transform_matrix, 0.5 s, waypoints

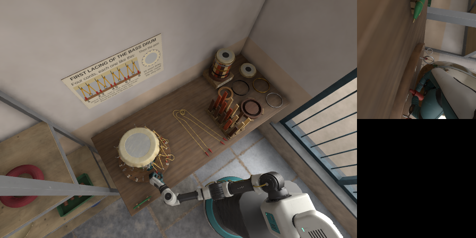R 630 -431 38, -25 -84 -48, 95 -31 5, 3, tips 18 33 107, 19 57 108, 7 45 62, -10 43 56, -22 42 51. Base. Camera 560 -251 1405, -12 -36 -92, -97 25 3
matrix: 0.187 0.950 -0.252 0.630 0.441 -0.310 -0.842 -0.431 -0.878 0.046 -0.476 0.038; gripper: 0.003; thumb: 0.018 0.033 0.107; index: 0.019 0.057 0.108; middle: 0.007 0.045 0.062; ring: -0.010 0.043 0.056; little: -0.022 0.042 0.051
base: 0.000 0.000 0.000

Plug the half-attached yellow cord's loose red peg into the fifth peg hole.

matrix: 0.193 0.948 -0.253 0.631 0.441 -0.314 -0.841 -0.427 -0.877 0.051 -0.478 0.036; gripper: 0.000; thumb: 0.018 0.037 0.105; index: 0.019 0.053 0.105; middle: 0.007 0.045 0.063; ring: -0.010 0.043 0.057; little: -0.022 0.042 0.052
